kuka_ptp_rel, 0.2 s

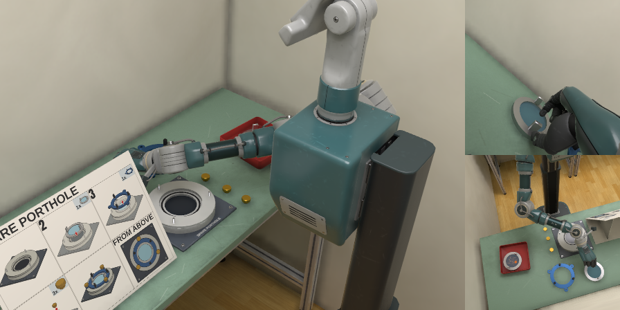R joints 44 21 -67 80 -7 -47 67, 669 19 40, 41 7 -91, 89 16 42, 17, tips 15 24 124, 15 69 126, 6 44 74, -10 40 66, -21 39 59. Torso joints 792. Base. Camera -365 871 1112, 48 -64 -60, -78 -62 3

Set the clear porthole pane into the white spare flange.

PTP_REL {A1 -0.05, A2 -0.18, A3 -0.80, A4 -1.08, A5 -0.88, A6 0.81, A7 1.31}
GRIP(16.7)
